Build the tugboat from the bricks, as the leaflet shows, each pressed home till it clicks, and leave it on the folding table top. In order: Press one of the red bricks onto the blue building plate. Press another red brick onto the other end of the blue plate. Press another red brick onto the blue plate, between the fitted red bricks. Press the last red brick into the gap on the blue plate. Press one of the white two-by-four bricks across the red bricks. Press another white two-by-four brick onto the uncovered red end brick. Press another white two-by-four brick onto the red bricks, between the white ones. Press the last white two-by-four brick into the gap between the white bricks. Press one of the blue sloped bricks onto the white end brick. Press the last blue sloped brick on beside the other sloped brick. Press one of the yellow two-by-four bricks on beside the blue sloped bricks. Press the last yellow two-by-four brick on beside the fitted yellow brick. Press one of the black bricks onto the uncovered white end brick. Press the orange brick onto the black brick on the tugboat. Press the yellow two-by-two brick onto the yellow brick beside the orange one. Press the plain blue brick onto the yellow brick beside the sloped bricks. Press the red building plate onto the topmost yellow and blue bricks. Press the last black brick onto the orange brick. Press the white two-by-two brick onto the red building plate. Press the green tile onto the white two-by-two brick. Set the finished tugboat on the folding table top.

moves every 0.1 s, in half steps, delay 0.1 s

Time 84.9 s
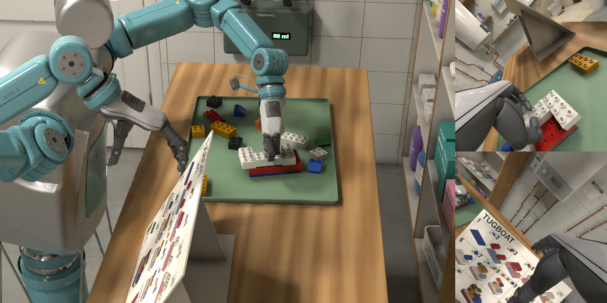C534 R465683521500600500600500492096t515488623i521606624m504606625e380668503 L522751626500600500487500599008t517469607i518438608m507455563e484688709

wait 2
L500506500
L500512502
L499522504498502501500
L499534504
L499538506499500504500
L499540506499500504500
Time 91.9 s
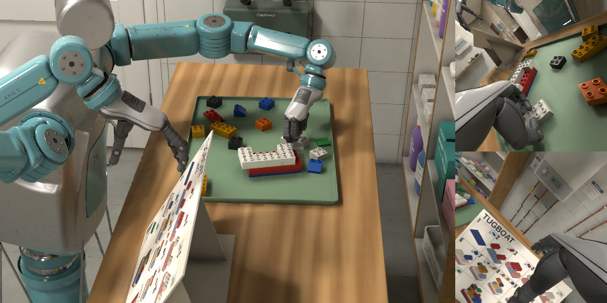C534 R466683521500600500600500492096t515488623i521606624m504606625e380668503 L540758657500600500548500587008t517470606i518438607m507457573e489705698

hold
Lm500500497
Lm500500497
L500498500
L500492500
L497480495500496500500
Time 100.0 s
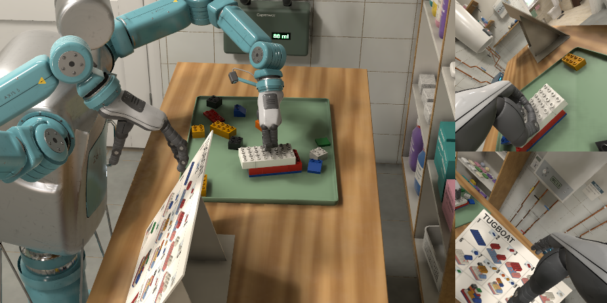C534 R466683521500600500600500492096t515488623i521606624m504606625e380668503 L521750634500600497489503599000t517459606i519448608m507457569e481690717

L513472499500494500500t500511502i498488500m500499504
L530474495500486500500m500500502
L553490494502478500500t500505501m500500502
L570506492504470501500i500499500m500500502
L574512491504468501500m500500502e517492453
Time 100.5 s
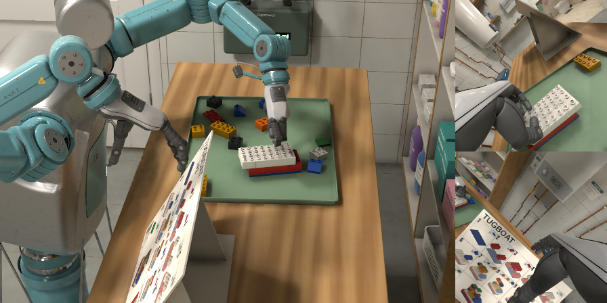C534 R465683521500600500600500492096t515488623i521606624m504606625e380668503 L528745633500600497479503598008t517470607i518437608m506456573e482688714

L574514491502468499500
L572512492502468499500
L559516494502474500500
L543522494500482500500
L523522497500490498500
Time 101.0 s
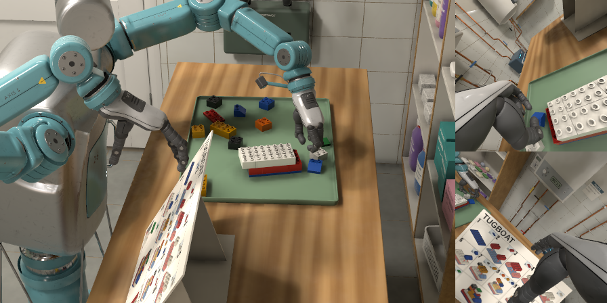C534 R466683521500600500600500492096t515488623i521606624m504606625e380668503 L546749631499600500453500588008t518470607i518436608m506456574e486688702

hold
L502502500
L500500500500500500500
hold
hold
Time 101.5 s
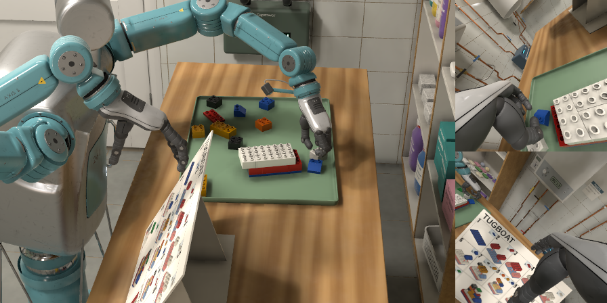C534 R466683521500600500600500492096t515488623i521606624m504606625e380668503 L549751630500600500449500586008t518470607i518436608m506456574e487690700

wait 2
L500514500
L500528500500498500500
L500532500
L500524500
L498516500
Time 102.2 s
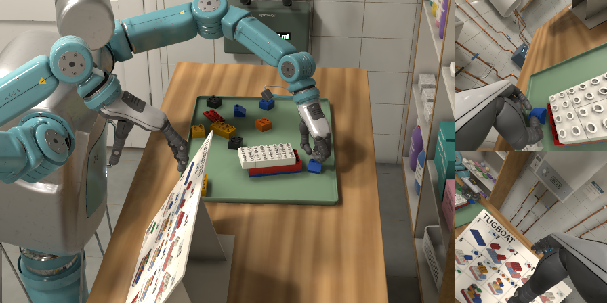C534 R466683521500600500600500492096t515488623i521606624m504606625e380668503 L549756630500600500448500586008t518470607i518436608m506456574e488693700

L500510500
hold
hold
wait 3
Lt500495499i500505500
hold
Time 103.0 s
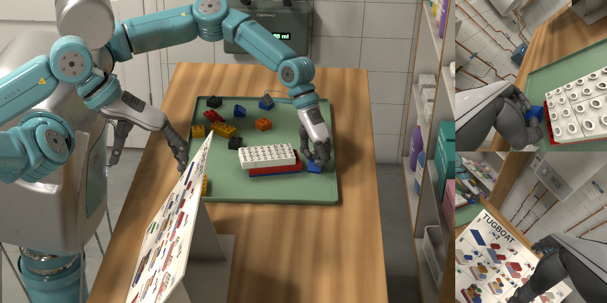C534 R466683521500600500600500492096t515488623i521606624m504606625e380668503 L549758630500600500448500586007t518469607i518437608m506456574e488694700

Lt500495500
Li501505500
Li501505500
Lt500504500i501505500
L500502500i500505500
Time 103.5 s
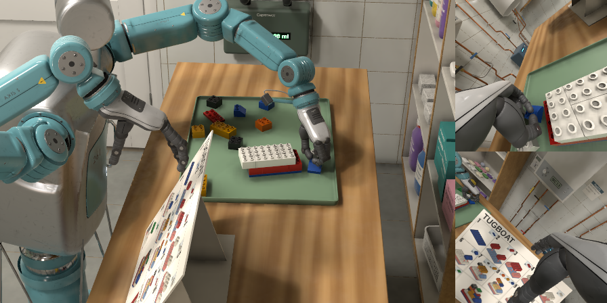C534 R465683521500600500600500492096t515488623i521606624m504606625e380668503 L549758630500600500448500586000t518465607i519444608m506456574e488694700

Lt500500499i500501499
Lt500496498i500502498m500500498
Lm500500497
hold
Lt501497499i501504498m500500497
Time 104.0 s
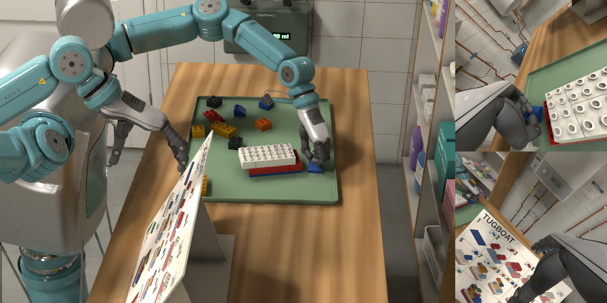C534 R466683521500600500600500492096t515488623i521606624m504606625e380668503 L549758630500600500448500586000t517465606i519445607m506456572e488694700

Lt501496499i501505498m500500497
Lm500500497
Lt501495498i501506497m500500497
hold
L500498500t500494498m500500497e499492498
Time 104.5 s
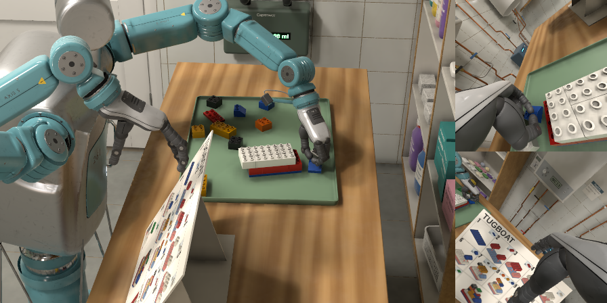C534 R466683521500600500600500492096t515488623i521606624m504606625e380668503 L549758630500600500448500586000t518465606i519445608m507456568e488694700

L500492500
L498478500500502500500m500500497
L492460498500506500500
L482446498500516500500t501495497i501505497m500499498
L470438497500528500500t500497498i500503498
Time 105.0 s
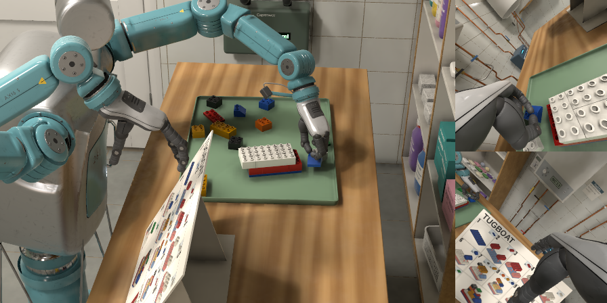C534 R466683521500600500600500492096t515488623i521606624m504606625e380668503 L548752630500600500451500587000t517465607i519446608m507456564e487691700

L462448497500534502500t500498499i500503499m500499500
L460466495500536502500m500500501e496496509
L460484495500536502500t501496498i501504498e499502506
L460494495500536502500e501510504
L460500495500538502500t500495498e502510500
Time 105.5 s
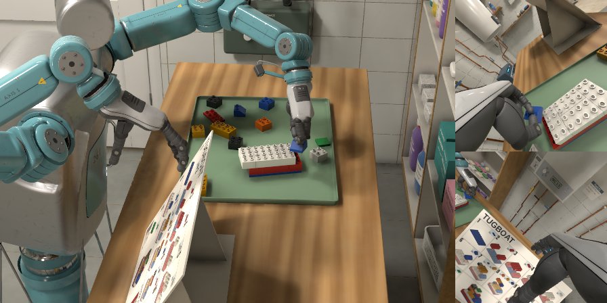C534 R466683520500600500600500492096t515488623i521606624m504606625e380668503 L538742629499600500481500598000t518466607i519446608m507455564e486689703

L460500495500538502500i501504498
L458498494500536502500t500496498
L458498494499536504500t500497498i500503498
L460498495500536502500m500500501
L462500495501536502500
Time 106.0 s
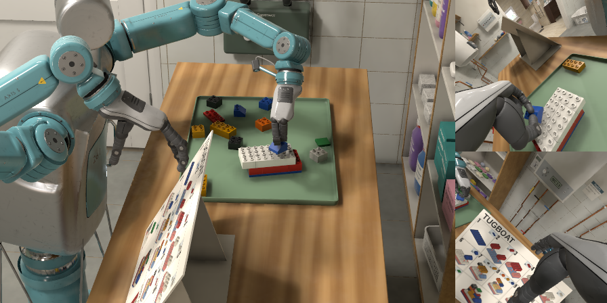C534 R466683521500600500600500492096t515488623i521606624m504606625e380668503 L526742628498600500518500598000t517466607i519446608m507455565e487692703

L460500495501536502500m500501502
L460500495501536502500e503500486
L460498495500536502500e503498486
L460498495500536502500
L464504496501532502500
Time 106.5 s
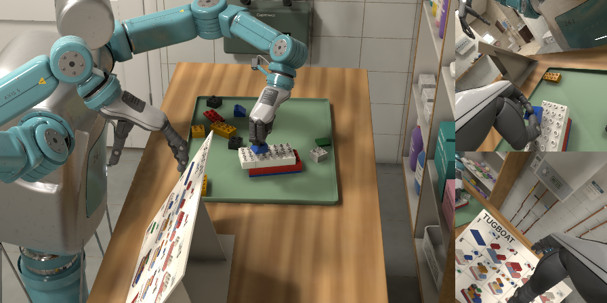C534 R466683521500600500600500492096t515488623i521606624m504606625e380668503 L515742626497600501550501587000t517466606i519446608m507456567e488693700

L474510496502524500500
L484512498500514500500
hold
hold
hold
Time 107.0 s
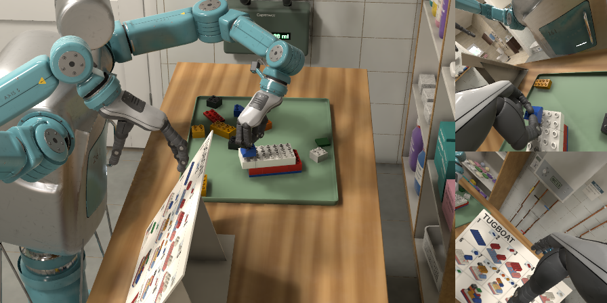C534 R466683521500600500600500492096t515488623i521606624m504606625e380668503 L511743626497600502560500580000t517466606i519446608m507456567e488695699

hold
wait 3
L500506500504506499500
L498514500507510497500
L498516500505508497500
L500510500502504499500
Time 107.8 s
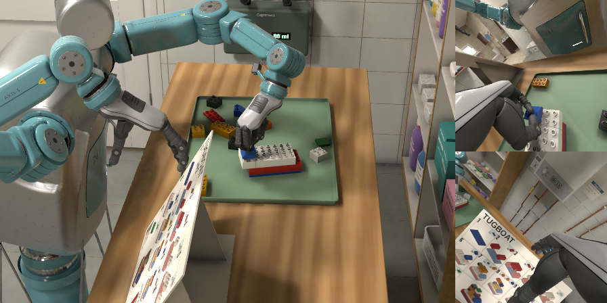C534 R466683520500600500600500492096t515488623i521606624m504606625e380668503 L511746626498600505563497577000t517466606i519446608m507456567e489695697

L500506500
L500502500
hold
Li501504498
hold
Li501503499
hold
Lt500497499
L500502500
L500506500500500502500
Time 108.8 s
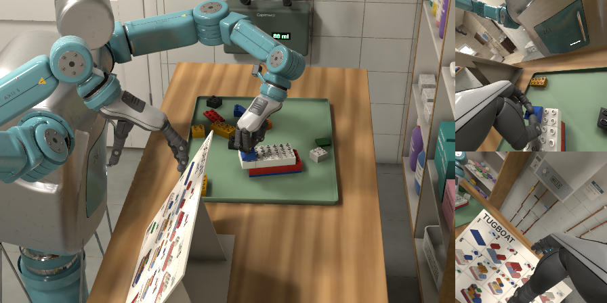C534 R466683521500600500600500492096t515488623i521606624m504606625e380668503 L511746626498600506564497577000t518466606i519446608m507456567e489695696

L500510502t500496498i500504498
L500516502502500499500m500499499
L500522500507500496500t501494498m500499498
L502524500t501494497i501505498
L503524503504500499500t501493498i501506498m500499497
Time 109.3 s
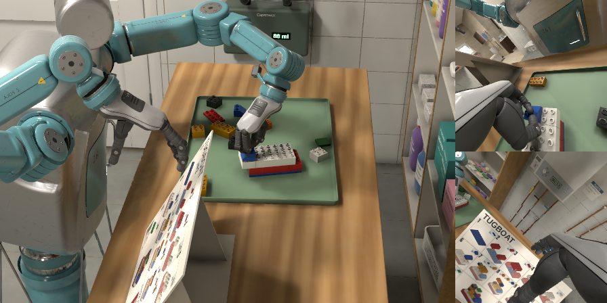C534 R465683521500600500600500492096t515488623i521606624m504606625e380668503 L511747626499600507564495577000t517466606i519446607m507456566e489696696

L501524502505500497500t501493497e501498496
L501522502507500496500
L501518502502500500500
L501510502494500507500
L501504502490500508500
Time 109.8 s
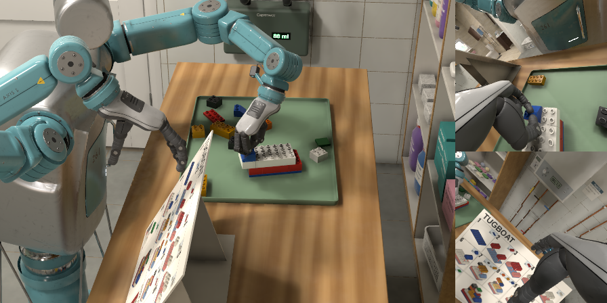C534 R465683521500600500600500492096t515488623i521606624m504606625e380668503 L511747626501600509564493577001t517466606i519446607m507455563e489695695

L501500502488498507500
L501500502
hold
Li501507496
hold
L500500500500500502500t501495498i501505497
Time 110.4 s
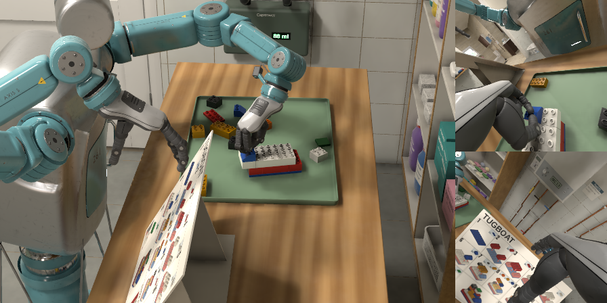C534 R465683520500600500600500492096t515488623i521606624m504606625e380668503 L511747626496600503563500577000t517465606i519446608m507455563e489697697

Lt500498499i500502499
Lt500501500i500499500
Lt500502500
Lt500503500i500497500
Lt500504500i499494500m500501502
Lt500505501i499492500m500501505
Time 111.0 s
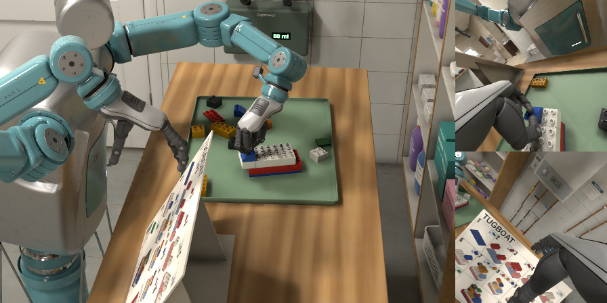C534 R466683521500600500600500492096t515488623i521606624m504606625e380668503 L511747626495600503563501577004t517468606i519443608m507455563e489697697

Lt500502500m500500506
Lm500500506
Lt501499500m500500506
L501498502
L498484516m500501504
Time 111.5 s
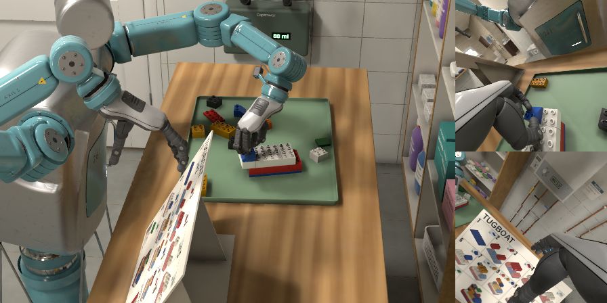C534 R466683521500600500600500492096t515488623i521606624m504606625e380668503 L511747626495600503563501577009t517470607i518436608m507456572e489697697

L496470534500502498500m500500502
L490480568499506498500m500500501e484486558
L487500596499508498500e475494580
L486510610498508500500e469506587
L486510612500508500500e464512584
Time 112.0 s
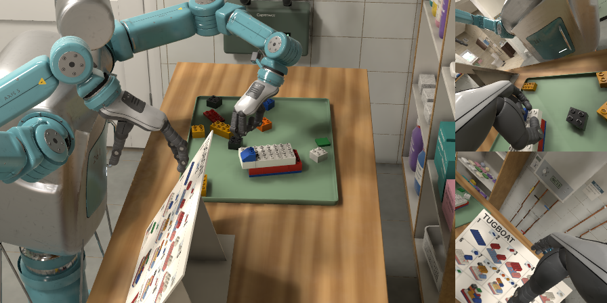C534 R466683521500600500600500492096t515488623i521606624m504606625e380668503 L509744645498600501567501574009t518470607i518436608m507456574e483695714

L486512610500508500500e461512577
L488512610500508500500e459510570
L488510610500508498500e456508565
L486510612500508498500e452510563
L486512610500508500500e452510556
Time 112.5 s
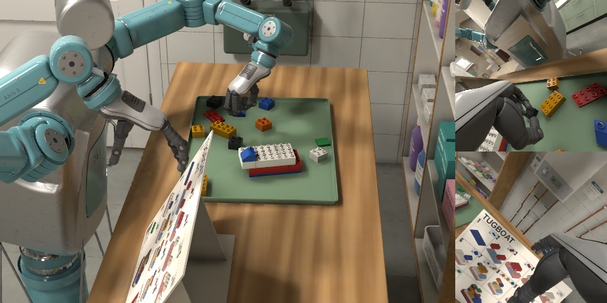C534 R465683521500600500600500492096t515488623i521606624m504606625e380668503 L505747675499600501572500569009t518470607i518436608m507456574e472698733

L488514604500508500500e456510547
L491518580500506500500
L494520552500504500500
L496516526
hold
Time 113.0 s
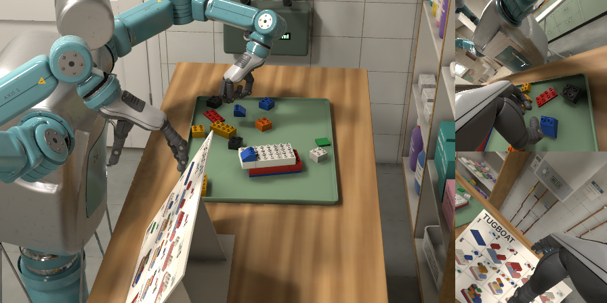C534 R465683521500600500600500492096t515488623i521606624m504606625e380668503 L503751693499600500575501566009t518470607i518436608m507456574e464700741

hold
hold
hold
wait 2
L500514500
L500528500500502498500
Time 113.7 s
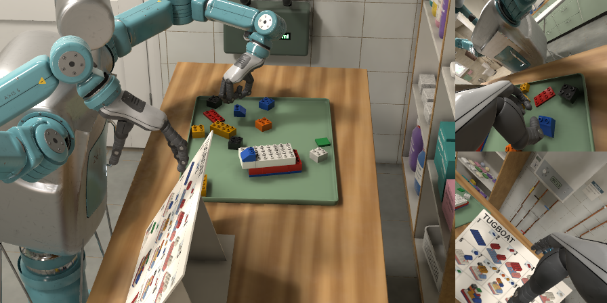C534 R466683521500600500600500492096t515488623i521606624m504606625e380668503 L503751693499600500575500566009t518470607i518436608m507456574e464701741

L500530500
L500524500
L500516500
L500512500
hold
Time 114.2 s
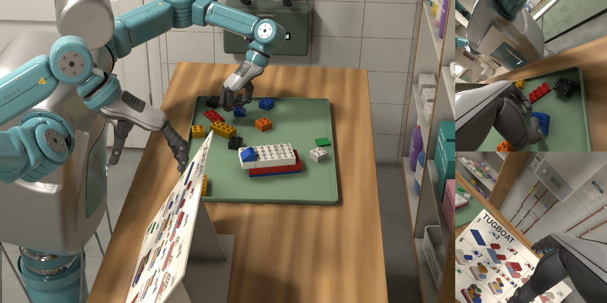C534 R466683521500600500600500492096t515488623i521606624m504606625e380668503 L503758693500600500576500565009t518470607i518436608m507456574e464703741

hold
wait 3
Lt500495500i501505500
hold
Li501505500
Li500500499
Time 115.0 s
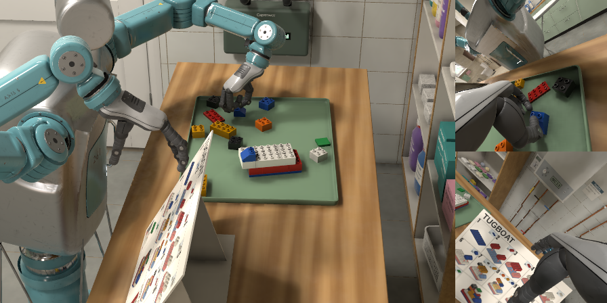C534 R466683521500600500600500492096t515488623i521606624m504606625e380668503 L503758693500600500576500565004t518467607i518440608m507456574e464703741

Lt500499500i499499500
Lt500498500
Lt500502499i500502500
Lt500500498i501505498m500500498
Lm500500497
Lt501497498i501504498m500500497
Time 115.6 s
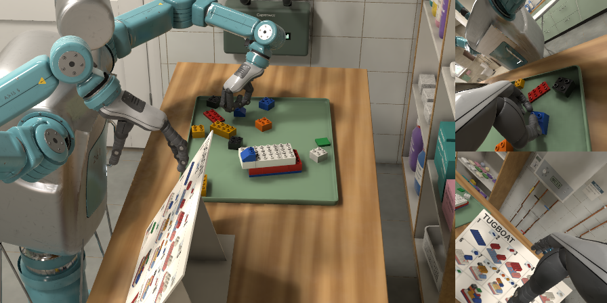C534 R466683521500600500600500492096t515488623i521606624m504606625e380668503 L503758693500600500576500565001t518465606i518442608m507456574e464703741

Lt500499501i500500501m499500502
Lt500500501
Lt500498500i500502500m500500501
Lt500498499i500502499m500500497
hold
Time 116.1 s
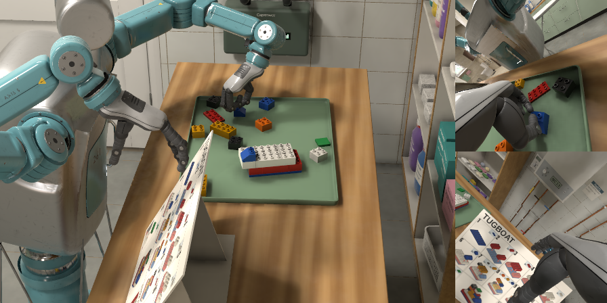C534 R466683521500600500600500492096t515488623i521606624m504606625e380668503 L503758693500600500576500565000t518464606i519444607m506456573e464703741

Lt500497499i500503499m500500497
Lm500500497
Lm500500497
L500498500m500500497
L500492500m500500497
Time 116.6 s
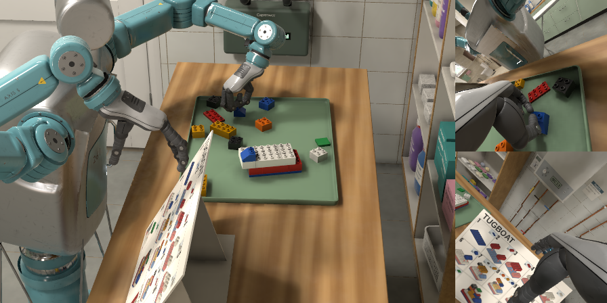C534 R466683521500600500600500492096t515488623i521606624m504606625e380668503 L503758693500600500576500565000t518465606i519445608m506456568e464703741

L500484498500496500500t501496498m500500497
L499474494500490500500i501503498
L501476488500480500500m500499498
L502484482500470502500t500496498i501504498e490490508
L503492478500464502500e487490509
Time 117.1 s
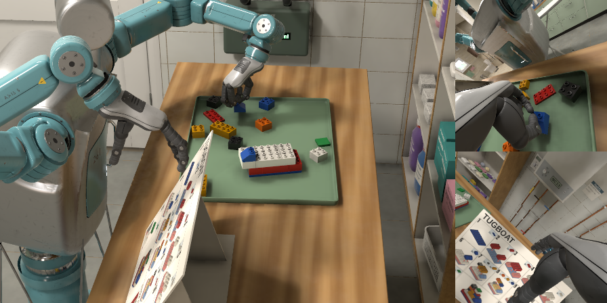C534 R466683521500600500600500492096t515488623i521606624m504606625e380668503 L503754692500600501570499571000t518464606i519445608m506456565e463702742

L504492476500462500500m500500499
L504492476500462500500
L503494478498462500500
L503494478498462500500
L503494478500462500500t500495498
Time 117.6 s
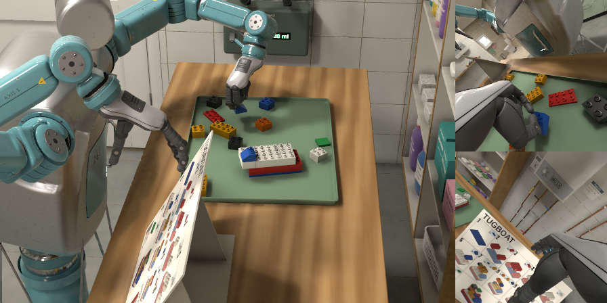C534 R466683521500600500600500492096t515488623i521606624m504606625e380668503 L504751685499600500539500592000t518464606i519445608m506455563e458701745

L501494478500462500500
L501492478500462500500t501495498
L503492478500462500500
L503494478500462500500
L503494478498462500500i501505497e486490507
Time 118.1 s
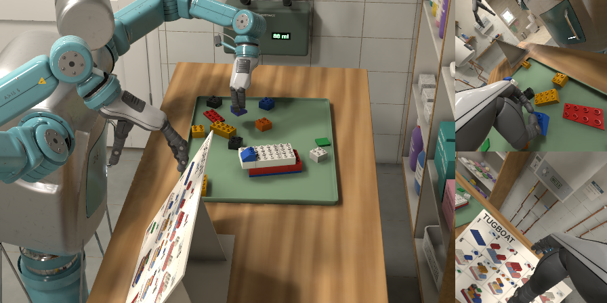C534 R466683521500600500600500492096t515488623i521606624m504606625e380668503 L504750680499600501508499600000t518464606i519445608m506455563e455701747

L503494478498462500500
L503492478500462500500
L503494478500462502500t500494497
L503492478500462502500
L501494478500462500500t501494497
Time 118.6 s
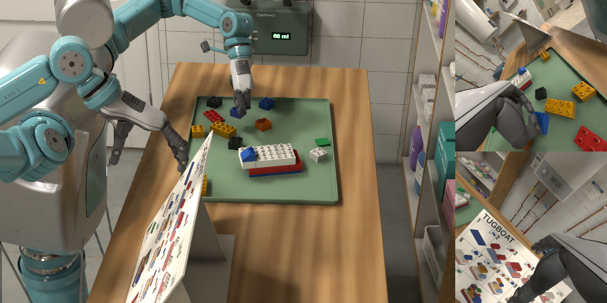C534 R466683521500600500600500492096t515488623i521606624m504606625e380668503 L505748673498600500470500595000t518464606i519445608m506455563e452698749

L501494478498462500500
L503494478498462500500
L503492478500462500500
L502492476500462500500e513480489
L502494476498462500500
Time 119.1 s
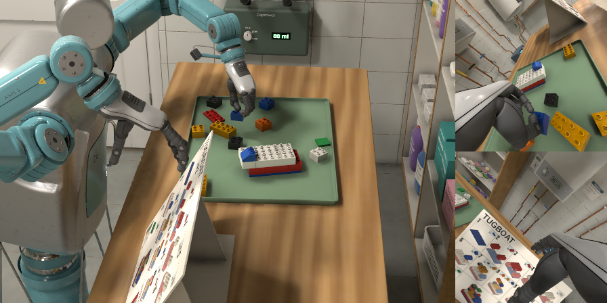C534 R466683521500600500600500492096t515488623i521606624m504606625e380668503 L506746668499600499442500581000t518464606i519445608m506455563e453697748

L503492478498462500500
L503494478500462502500
L503494478500462502500
L501492478500462500500
L501492478498462500500
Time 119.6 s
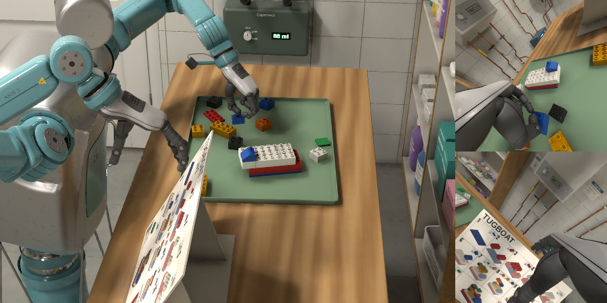C534 R466683521500600500600500492096t515488623i521606624m504606625e380668503 L507744662499600498418500557000t518464606i519445608m506455563e458692744

L504494476498460500500e535476467
L504494476500460500500e534470463
L504492476500462500500
L503494478500462500500
L501492478500462500500
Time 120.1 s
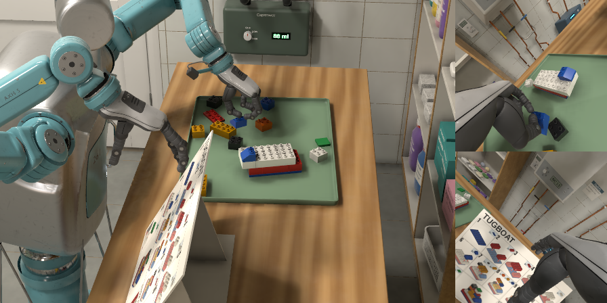C534 R466683521500600500600500492096t515488623i521606624m504606625e380668503 L507743656500600498403500525000t518464606i519445608m506455563e467686735

L501492478500462500500
L504494476498462500500
L504494476498462500500
L501494478500462500500e526476444
L501494478500462500500e523476440
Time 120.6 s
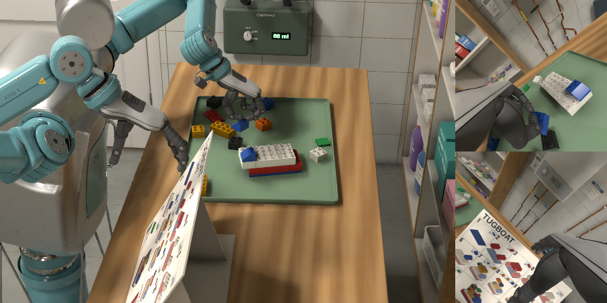C534 R466683521500600500600500492096t515488623i521606624m504606625e380668503 L508741650501600497401501489000t518464606i519445608m506455563e475681721

L502494482500470500500
hold
hold
L498500500500500500500
hold
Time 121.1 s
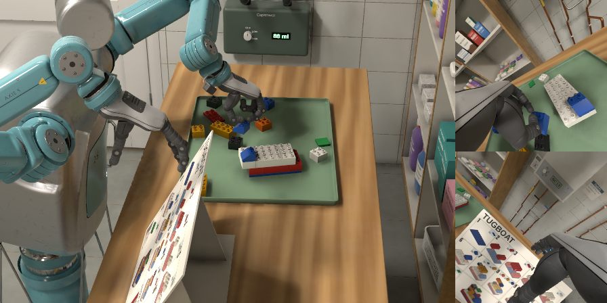C534 R466683521500600500600500492096t515488623i521606624m504606625e380668503 L509740646501600497405500469000t518464606i519445608m506455563e479678712

L500500500
L501500496500492500500
L503496488500476500500
L503494478500466500500
L504494476500462500500
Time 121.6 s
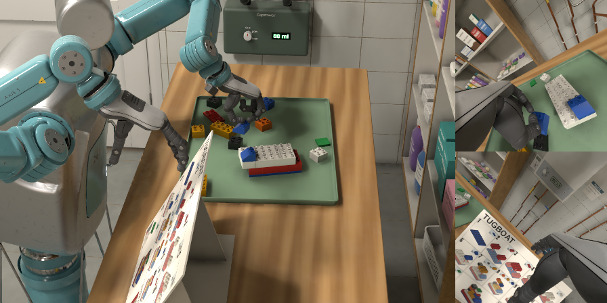C534 R466683521500600500600500492096t515488623i521606624m504606625e380668503 L509739645502600497409500459000t518464606i519445608m506455563e481677706

L501494478500462500500
L501494478500462500500e502474441
L502492476500462500500e496468437
L502492476500462498500e495474441
L503500480500468498500e497484452
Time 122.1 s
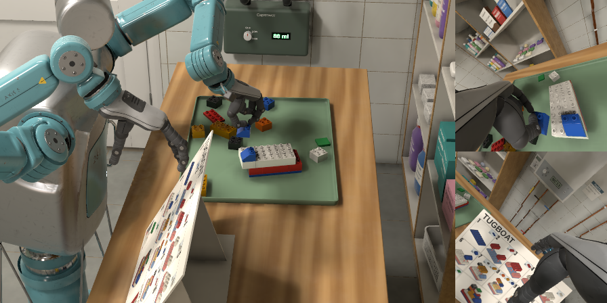C534 R466683521500600500600500492096t515488623i521606624m504606625e380668503 L509737639502600498426500432000t518464606i519445608m506455563e482673693

L503508486498476500500e498492465
L502508492498486500500e497494477
L500506498500494500500
L500502500
hold
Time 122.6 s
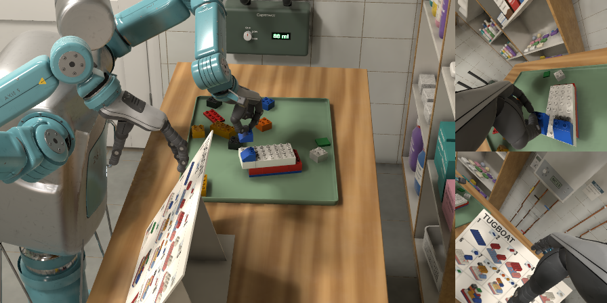C534 R466683521500600500600500492096t515488623i521606624m504606625e380668503 L510739636503600498441501419000t518464606i519445608m506455563e481670685

hold
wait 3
L500512500500498500500
L500524500
L500526498
L500520498
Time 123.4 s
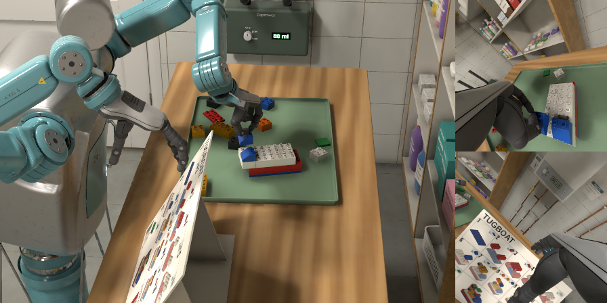C534 R466683521500600500600500492096t515488623i521606624m504606625e380668503 L510742636503600498442500419000t518464606i519445608m506455563e483673684

L500516498
L500514498
L500512498
L500510500
L500506500
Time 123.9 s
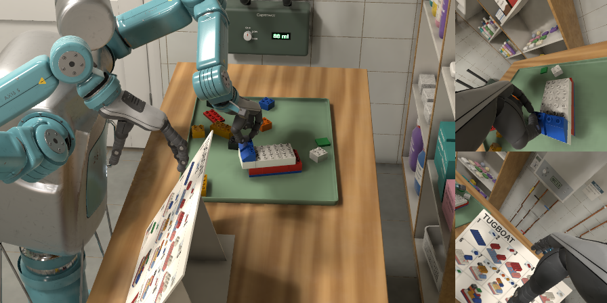C534 R466683521500600500600500492096t515488623i521606624m504606625e380668503 L510745635503600498441500419000t518464606i519445608m506455563e483674683

hold
hold
hold
hold
L500504500502500500500
L498510500504498499500
